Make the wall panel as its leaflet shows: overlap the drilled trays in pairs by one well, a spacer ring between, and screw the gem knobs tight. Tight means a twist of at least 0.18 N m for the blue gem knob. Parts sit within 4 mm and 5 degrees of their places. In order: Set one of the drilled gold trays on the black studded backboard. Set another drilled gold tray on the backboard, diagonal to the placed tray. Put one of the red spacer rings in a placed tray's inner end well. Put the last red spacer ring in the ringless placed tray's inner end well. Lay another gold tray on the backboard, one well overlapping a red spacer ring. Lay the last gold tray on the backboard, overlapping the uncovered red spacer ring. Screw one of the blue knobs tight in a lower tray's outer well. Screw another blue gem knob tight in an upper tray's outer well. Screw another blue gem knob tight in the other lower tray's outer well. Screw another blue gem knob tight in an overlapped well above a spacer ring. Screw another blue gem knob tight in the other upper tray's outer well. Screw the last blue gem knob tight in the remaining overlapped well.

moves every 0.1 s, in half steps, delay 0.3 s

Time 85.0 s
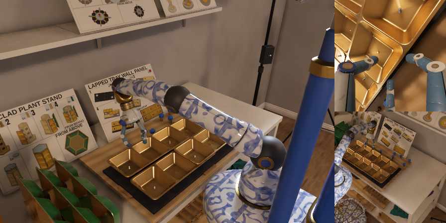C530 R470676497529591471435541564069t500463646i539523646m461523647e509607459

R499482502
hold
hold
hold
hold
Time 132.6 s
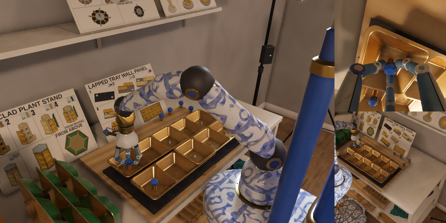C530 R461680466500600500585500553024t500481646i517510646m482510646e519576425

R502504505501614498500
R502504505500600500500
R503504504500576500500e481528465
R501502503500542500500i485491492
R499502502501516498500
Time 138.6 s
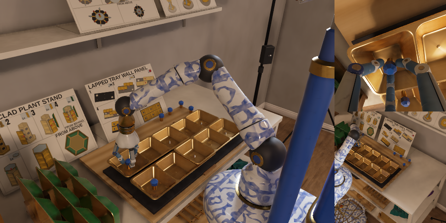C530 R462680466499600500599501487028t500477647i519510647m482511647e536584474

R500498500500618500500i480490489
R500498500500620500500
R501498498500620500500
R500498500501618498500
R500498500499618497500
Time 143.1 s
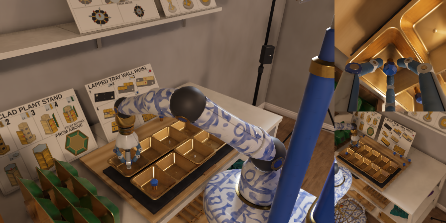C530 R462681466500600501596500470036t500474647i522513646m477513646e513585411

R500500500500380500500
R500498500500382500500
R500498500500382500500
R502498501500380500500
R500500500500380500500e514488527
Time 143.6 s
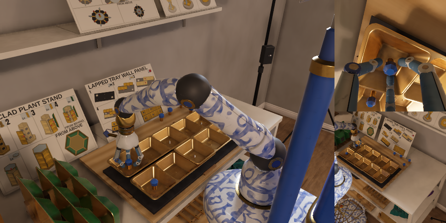C530 R462681466500600501569500572038t500473647i524514646m477514646e516579419

R500500500500382500500
R500498500500380500500
R501498503500382500500
R500500500500382500500
R500500500500382500500
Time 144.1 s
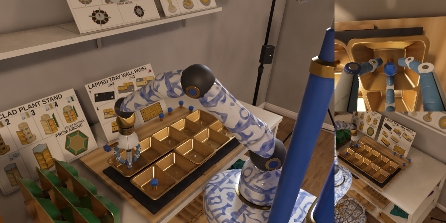C530 R462680466500600500467499595038t500473647i524514646m477514646e520576427

R500500500500380500500
R500500500500380500500e510498527
R500498500500382500500
R500498500500382500500
R502500501500380500500
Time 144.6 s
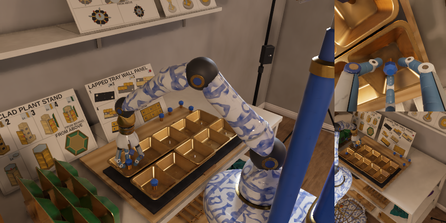C530 R462681466499600500401499513038t500473647i524514646m477514646e524574436

R500500500500380500500
R500500500500380500500
R500498500500382500500
R500498500500382500500e507502523
R500500500500380500500
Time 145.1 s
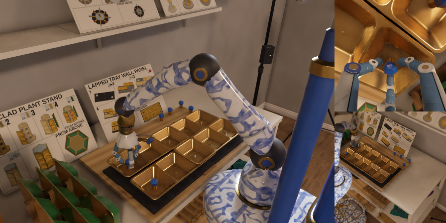C530 R462680466500600499444500417038t500473647i524514646m477514646e526573443

R500500500500382500500
R500500500502382501500
R502500501502382501500
R502500501500380500500
R500500500500384500500e515516547
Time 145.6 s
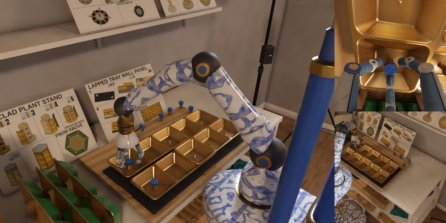C530 R462680466501600500539499408038t500473647i524514646m477514646e528574451

R501502498498400499500e523532577
R504502497498420499500e532562615
R499498502499454502500e527556592
R496494505
R499498497499498502500
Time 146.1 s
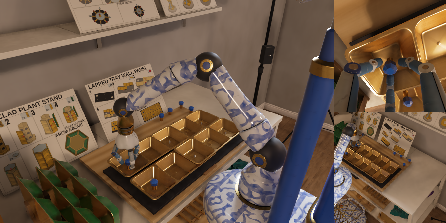C530 R462681466502600501600498496038t500473647i524514646m477514646e532579463

hold
hold
R500500500500502500500t500502500i498499500m501499500
R500500500500504500500t500505500i496498500m504498500
R500500500500506500500
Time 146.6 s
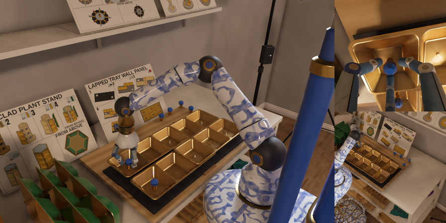C530 R462680466500600501600500509038t500473647i524514646m477514646e536586475

R500500500500506500500t500505500i496498500m504498500
R500500500500506500500t500505500i496498500m504497500
R500500500500510500500t500501500i496498500m504497500
R500500500500532500500t500499500i500499500m501499500
R500500500500560500500t500507497i492496496m507496496
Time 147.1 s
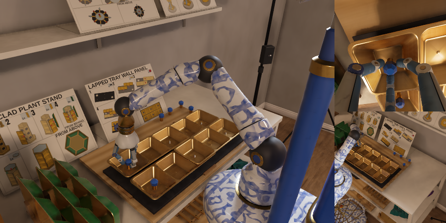C530 R462680466500600501600500505029t500478647i520511647m481512646e536585475

R500500500498586499500t500514494i485492492m513491492
R500500500499604497500t500518492i480490489m518488489
R500498500501614498500i480490489m518487489
R501498498500616500500
R501498498500616500500
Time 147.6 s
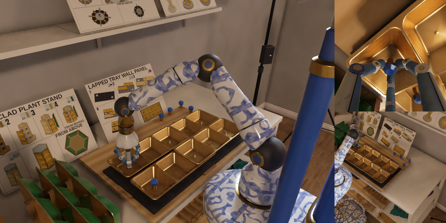C530 R462681466500600500590500456025t500480646i518510646m483511646e535583472

R500498500498616499500
R500498500498614499500
R500498500500614500500
R500498500501614498500
R501498498498616499500
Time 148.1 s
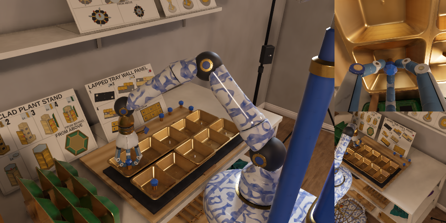C530 R462681466500600499504499400024t500480646i517510646m483511646e532578463

R500498500498616499500
R500498500500616500500e493494477
R500498500500616500500
R500498500500614500500
R500498500500616500500m517486489
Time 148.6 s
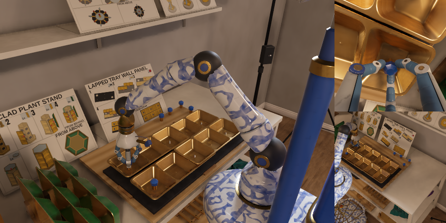C530 R462681466500600499421499439024t500480646i517510646m483511646e530575455

R500498500500616500500
R500500500500614500500
R500500500500614500500
R500498500500616500500
R500498500500616500500
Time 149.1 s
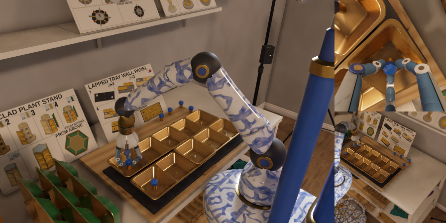C530 R462681466500600500413500550024t500480646i517510646m483511646e528574448

R501500498500614500500
R501500498500614500500
R500498500500616500500
R500500500500612500500
R501500498500596500500
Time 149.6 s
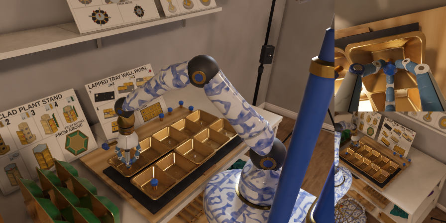C530 R462681466500600500502500600024t500480646i517510646m483511646e525573440

R501498498502580501500
R500498500502568501500
R500500500500564500500
R500500500500562500500
R501498498500562500500t500511495i487493494m511489494
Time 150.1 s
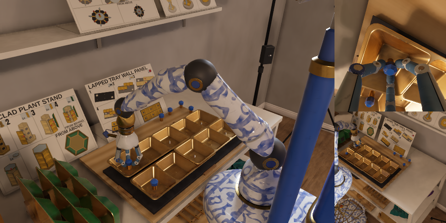C530 R462681466500600501575500566024t500480646i517510646m483511646e522574433

R501498498500562500500
R500500500500564500500t500513494i484493492m513487492
R500500500500564500500t500515493i481493490m514485491
R500500500500562500500t500517492i479493489m515483489
R500500500500562500500i478494489m514483490
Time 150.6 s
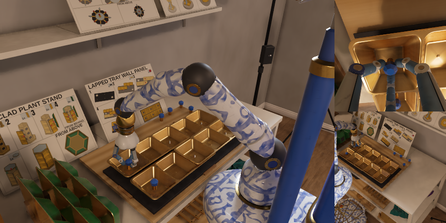C530 R462681466500600501600500508025t500480646i519508646m484512646e521575428

R500500500500562500500e486514473
R500500500500548500500i477495489m512482490e485516471
R502500501501532498500
R500500500500490500500t500516492i475498489m510480490e503496508
hold
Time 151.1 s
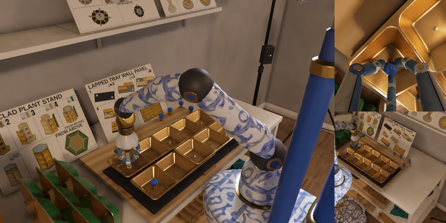C530 R462681466500600500589500454024t500480646i520506646m486513645e518577423

Ri475498489m510479490
hold
hold
Rt500510496i485498494m509491495
Rt500502499i497500499m501498499
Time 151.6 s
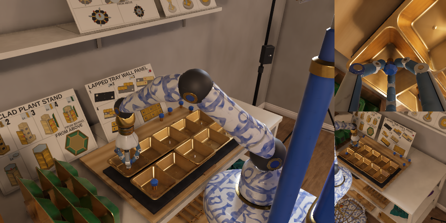C530 R462681466500600501590500456024t500480646i519508646m485512646e518577423

Rt500499500i501500500m499500500
Rt500498500i501501500m498500500
Rt500498500i501501500m498500500
Rt500498500i501502500m498501500
Rt500495500i504505500m494502500
Rt500495500i503506500
Ri502504500m495500501
Rt500498500m497500501
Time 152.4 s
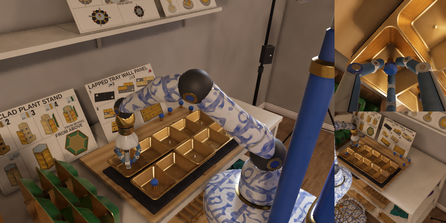C530 R462681466500600500589500455030t500477647i522509646m483513646e518578423

R500494500
R500482500m499500500
R500466500
R500454500
R500452500
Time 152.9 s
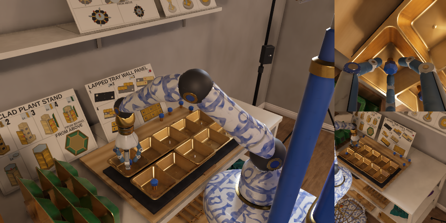C530 R462680465500600500589500455040t500472647i525514647m476515647e518577423

R502462501
R502476501
R500488500
hold
hold
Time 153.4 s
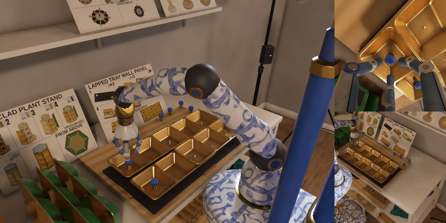C530 R462670466500600501589500455041t500472647i525514647m476515647e522574422

hold
B500496500
B500486500
B500474500
B500464501
B501455501
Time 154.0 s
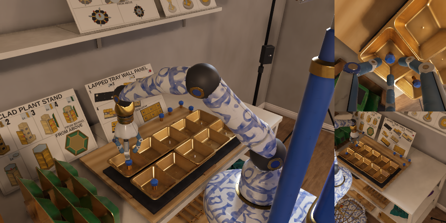C530 R462669466500600501589500455041t500472647i525514647m476515647e523573422

B501448501
B500442500
B500440500
B501440501
B501442501
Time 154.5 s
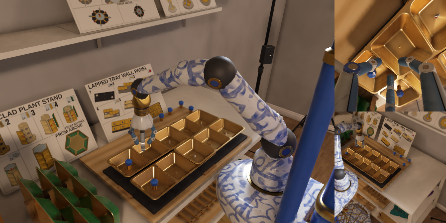C530 R478669483500600500589500455041t500472647i525514647m476515647e537573437

B500447500
B500454500
B500464501
B500474501
B500485500
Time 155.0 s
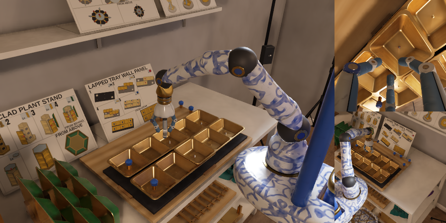C530 R499669504500600500589500455041t500472647i525514647m476515647e558573459

hold
hold
hold
hold
R505500518500486500500
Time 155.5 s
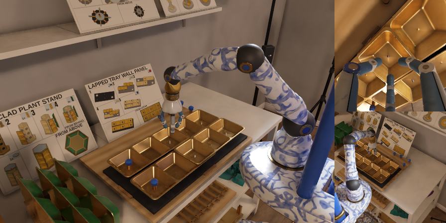C530 R506669511500600500589500455041t500472647i525514647m476515647e567573467

R508500539501468498500
R513498566501448498500
R517500585501430498500
R519500604502418496500
R522500612502410496500
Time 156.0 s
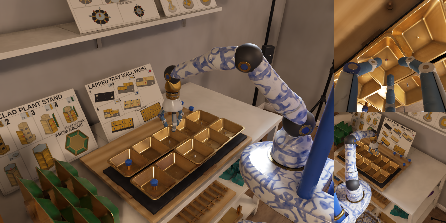C530 R507669516501600501595499470041t500472647i525514647m476515647e566573470

R523500615502406496500
R522498617502406496500
R522498617502404496500
R522500617504404497500
R521500614504404500500
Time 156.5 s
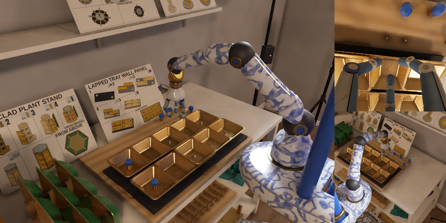C530 R513669544503600503588496547041t500472647i525514647m476514647e566577488

R521500614506402501500
R523500615506402501500
R521500614506402501500
R519502609505404503500
R519506600505410503500
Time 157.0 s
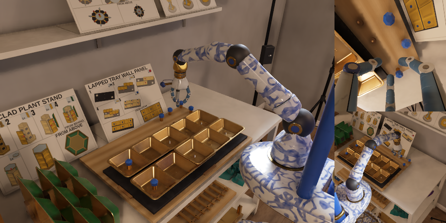C530 R519669576501600508518492598041t500472647i525514647m476514647e569585509

R513518579504432500500
R507530556504458500500
R500536529502482501500
R499530511
R499518502
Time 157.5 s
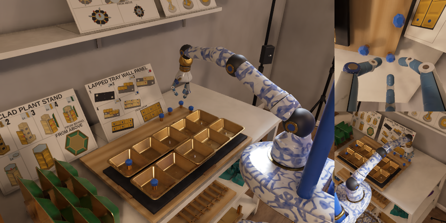C530 R523671601494599509446490584041t500472647i525514647m476514647e575602528

R498506499
hold
hold
R498510499496500498500
R497522496494498495500
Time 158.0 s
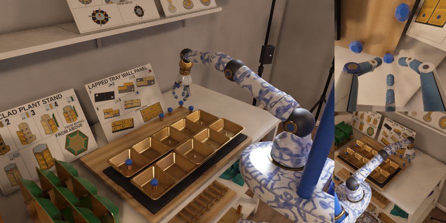C530 R523677603493599509443489581041t500472647i525514647m476514647e575609532

R499534497
R499536497
R501528498
R500522500
hold
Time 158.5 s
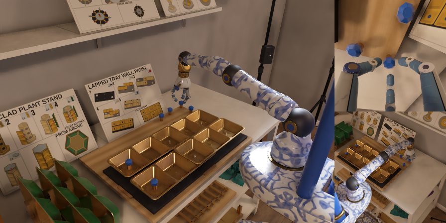C530 R523682603496600506442493581041t500472647i525514647m476514647e574615533

R500502500
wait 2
R500500500t500505500i496498500m504497500
hold
Rt500505500i496498500m504497500
Rt500505500i496498500m504497500
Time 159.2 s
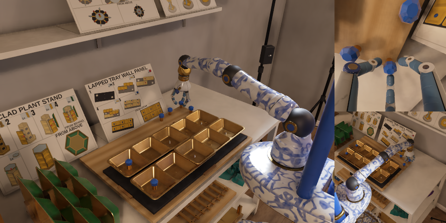C530 R523686603496600506442493581041t500472647i525514647m476514647e573616533

Rt500505500i496498500m504498500
Rt500505500i496498500m505497500
Rt500499500i498499500m500500499
Rt500505498i493496497m507495497
Rt500511495i487492493m514492493
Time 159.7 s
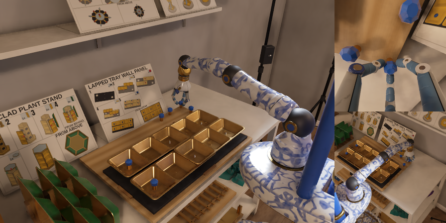C530 R523686603496600506442493581028t500479647i519511647m481511647e573616533

Rt500514494i485491492m516491492
R501488498t500511495i488494494m513493494
R504468495
R506444492t500510496
R509426486i488493494m512492494
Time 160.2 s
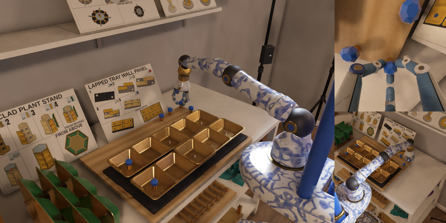C530 R523686603496600506442493581025t500480647i518510646m482510646e573616533

R513426477500490500500
R517442468498472499500t500510495m513492493
R520460463498446499500t500510496m512493494
R521476461500416500500t500511495i487492493m514492493
R522486457500398500500t500513494i485491492m516490492
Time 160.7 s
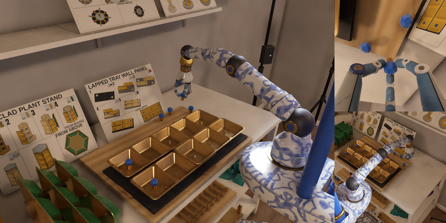C530 R525670599495600506437492577025t500480647i518510646m482510646e575604530

R522492453501394498500t500514494i483490491m517489491
R524498449501392498500
R525498448498390499500
R524498449498392499500
R524500449500392500500
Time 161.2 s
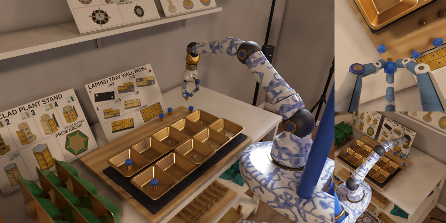C530 R531665587492600501400492506024t500480646i518510646m482510646e584587525

R523500447500392500500
R523498447501392498500
R522498448499392497500
R524498449498392499500
R524500449500392500500
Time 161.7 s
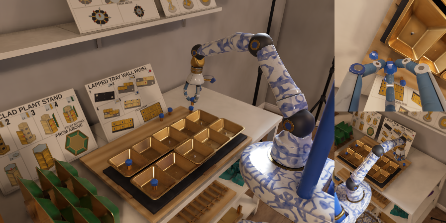C530 R537665573495600495441493419024t500480646i518510646m482510646e594578522

R522500448500392500500
R521502450499392497500
R520504458500392500500
R517516464500412500500
R514532467498442499500e520504514
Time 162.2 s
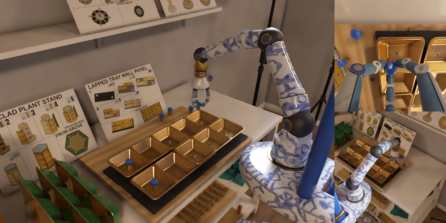C530 R543665559502600494536493407024t500480646i518510646m482510646e601572519

R509542476498470499500e520516527
R505542489e511520527
R502530496t500510495i489494494m512493494e503514517
R500514500
hold
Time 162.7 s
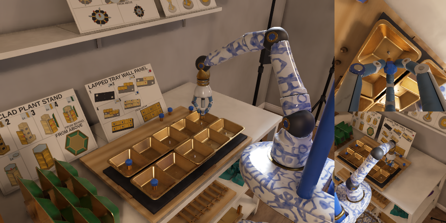C530 R547673551506600496581493442024t500480646i518510646m482510646e607572521

R500500500t500510496
hold
R500502500
R499506502
R497508505
R499510506
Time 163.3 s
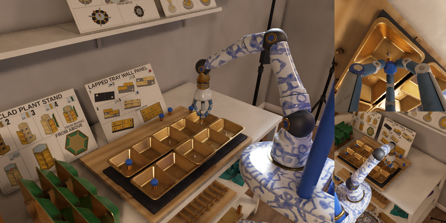C530 R547676551506600496581493442025t500480646i518510646m482510646e607574523

R500510504
R499510502
R498510504
R499510502
R500510500
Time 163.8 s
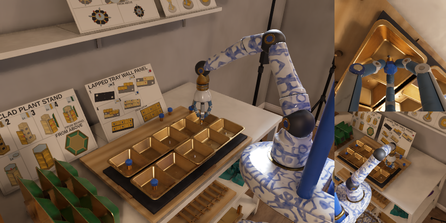C530 R547678552506600496581492442025t500480646i518510646m482510646e606575524

R500510500
R500510500
R500508500
Rm511492494
Rt500511495i486492494m513490493
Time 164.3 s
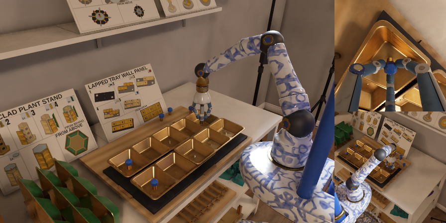C530 R546681552506600496581493442025t500480646i518510646m482510646e605576526

Rt500513494i485491492m515489492
Rt500514494i483490492m516488491
R500502500500502500500
R500502500500524500500
R500502500500554500500
R501502503500584500500
R501502503500604500500
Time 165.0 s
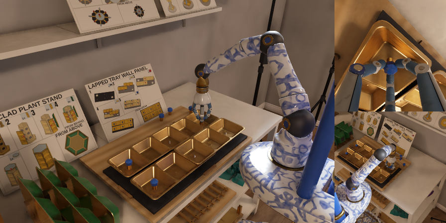C530 R547682552506600496579493439024t500481646i518510646m482510646e605577526

R502502501500614500500
R504502502498616499500
R504502502498616499500
R504502502500618500500
R503502499500618500500
